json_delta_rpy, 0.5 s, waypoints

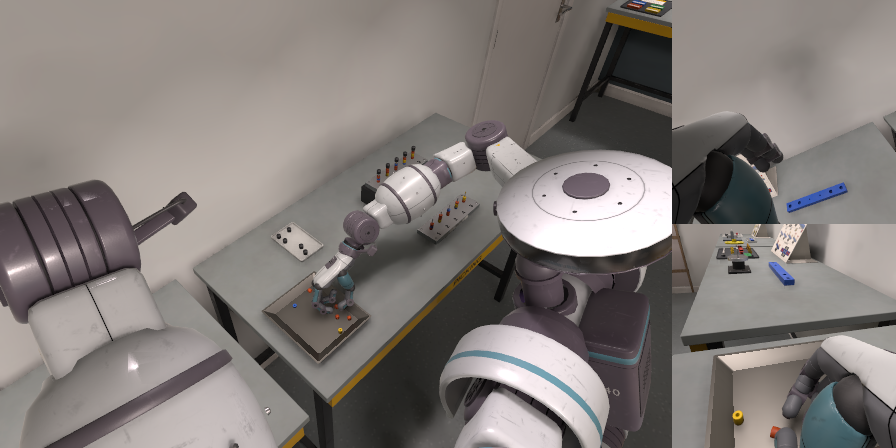R 556 -26 22, -38 30 -88, 66 75 -3, 3, tips 24 41 133, 26 75 136, 9 54 92. L 502 515 674, 0 0 -100, -100 0 0, 119, tips 21 14 152, 30 -130 154, 6 -130 154. Base. Camera 100 610 1130, 41 -59 -70, -83 -56 -2

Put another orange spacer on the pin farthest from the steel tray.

{"right": {"position": {"x": -6.8, "y": 6.5, "z": -17.8}, "rotation": {"roll": 0.0, "pitch": -0.1, "yaw": 0.0}, "thumb": {"thumb_x": 0.1, "thumb_y": 0.2, "thumb_z": 0.0}, "index": {"index_x": 0.5, "index_y": -0.8, "index_z": -0.1}, "middle": {"middle_x": 0.0, "middle_y": 0.3, "middle_z": -0.5}}, "left": {"position": {"x": -0.2, "y": 0.0, "z": 0.1}}, "base": {"forward": -0.1, "left": -0.1, "turn_left": 0.0}}
